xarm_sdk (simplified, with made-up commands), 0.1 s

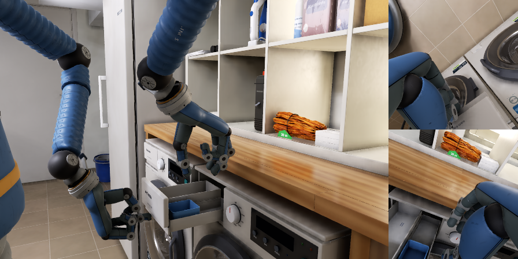R 623 146 922, 5 19 -98, 100 -7 3, 55, tips 26 34 198, 41 115 199, 11 115 199, -19 65 106. L 507 309 726, 96 -10 -25, 24 -5 97, 0, tips 37 -70 129, 32 -77 199, 10 -70 120, -18 -64 107. Camera 231 -592 1162, 45 88 -15, 89 -45 0
right.set_servo_cartesian([623.3, 145.6, 922.4, 178.1, -11.3, 86.3])
right.set_gripper_position(304)
right.move_thumb(26.1, 34.4, 197.5)
right.move_index(41.5, 114.9, 199.5)
right.move_middle(11.0, 115.5, 199.3)
right.move_ring(-18.5, 64.6, 106.4)
left.set_servo_cartesian([507.5, 309.4, 726.0, 104.3, -1.5, 83.8])
left.set_gripper_position(0)
left.move_thumb(36.6, -70.5, 128.6)
left.move_index(31.8, -77.2, 198.5)
left.move_middle(10.4, -69.7, 120.0)
left.move_ring(-18.2, -64.3, 107.1)

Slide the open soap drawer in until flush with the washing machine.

right.set_servo_cartesian([618.0, 127.9, 936.8, 179.0, -10.5, 86.2])
right.move_thumb(26.2, 34.4, 197.6)
right.move_index(41.5, 115.7, 199.5)
right.move_middle(11.0, 115.6, 199.2)
right.move_ring(-18.5, 64.6, 106.9)
left.set_servo_cartesian([507.4, 309.6, 725.8, 104.4, -1.5, 83.8])
left.move_thumb(36.6, -70.8, 128.8)
left.move_index(31.5, -76.0, 198.4)
left.move_middle(10.4, -69.7, 119.9)
left.move_ring(-18.2, -64.3, 106.9)
